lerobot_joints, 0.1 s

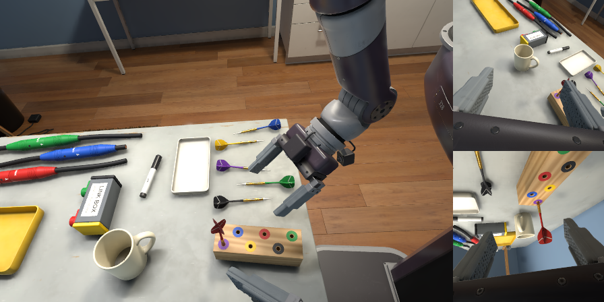R joints -16 39 50 117 -8 -74 -4, 375 -65 162, 66 33 -67, -44 90 1, 94. L joints 21 -13 83 93 -64 -51 -165, 446 172 295, 73 -47 -50, -56 -82 -4, 94. Torso joints 796. Camera 403 194 593, 11 -63 -77, -99 -7 -8
{"right_j1.pos": -15.9, "right_j2.pos": 39.4, "right_j3.pos": 49.6, "right_j4.pos": 117.0, "right_j5.pos": -8.4, "right_j6.pos": -73.7, "right_j7.pos": -4.0, "right_grip.pos": 100, "left_j1.pos": 21.3, "left_j2.pos": -12.8, "left_j3.pos": 82.8, "left_j4.pos": 92.8, "left_j5.pos": -64.4, "left_j6.pos": -51.2, "left_j7.pos": -165.0, "left_grip.pos": 100, "t1.pos": 795.9}

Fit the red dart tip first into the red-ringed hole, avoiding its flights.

{"right_j1.pos": -22.1, "right_j2.pos": 40.5, "right_j3.pos": 45.4, "right_j4.pos": 114.9, "right_j5.pos": -2.8, "right_j6.pos": -63.6, "right_j7.pos": -0.7, "right_grip.pos": 100, "left_j1.pos": 21.2, "left_j2.pos": -12.7, "left_j3.pos": 82.7, "left_j4.pos": 92.6, "left_j5.pos": -64.4, "left_j6.pos": -51.2, "left_j7.pos": -164.9, "left_grip.pos": 100, "t1.pos": 795.9}
